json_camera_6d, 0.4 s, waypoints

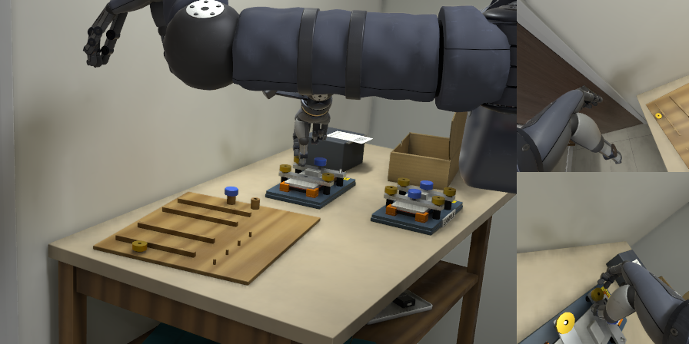R 97 -36 1915, -6 94 34, -2 -35 94, 38, tips 15 20 125, 24 73 126, 7 74 125, -10 40 65, -22 39 58. L -177 -162 1262, -6 96 29, 95 14 -28, 96, tips 15 12 123, 21 -106 124, 4 -106 125, -13 -107 122, -28 -104 102. Base. Camera 578, 6 -96 -29
{"right": {"position": [0.097, -0.036, 1.915], "rotation": [-0.998, -0.049, -0.035, -0.016, -0.346, 0.938], "gripper": 0.038, "thumb": [0.015, 0.020, 0.125], "index": [0.024, 0.073, 0.126], "middle": [0.007, 0.074, 0.125], "ring": [-0.010, 0.040, 0.065], "little": [-0.022, 0.039, 0.058]}, "left": {"position": [-0.177, -0.162, 1.262], "rotation": [0.304, -0.258, 0.917, 0.951, 0.143, -0.275], "gripper": 0.096, "thumb": [0.015, 0.012, 0.123], "index": [0.021, -0.106, 0.124], "middle": [0.004, -0.106, 0.125], "ring": [-0.013, -0.107, 0.122], "little": [-0.028, -0.104, 0.102]}, "base": [0.000, 0.000, 0.000]}

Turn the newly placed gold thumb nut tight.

{"right": {"position": [0.104, -0.045, 1.925], "rotation": [-0.998, -0.058, -0.038, -0.006, -0.479, 0.878], "gripper": 0.039, "thumb": [0.015, 0.020, 0.125], "index": [0.024, 0.073, 0.126], "middle": [0.007, 0.074, 0.125], "ring": [-0.010, 0.040, 0.066], "little": [-0.021, 0.039, 0.059]}, "left": {"position": [-0.177, -0.162, 1.262], "rotation": [0.304, -0.259, 0.917, 0.951, 0.143, -0.275], "gripper": 0.096, "thumb": [0.015, 0.012, 0.123], "index": [0.021, -0.106, 0.124], "middle": [0.004, -0.106, 0.125], "ring": [-0.013, -0.107, 0.122], "little": [-0.028, -0.104, 0.102]}, "base": [0.000, 0.000, 0.000]}
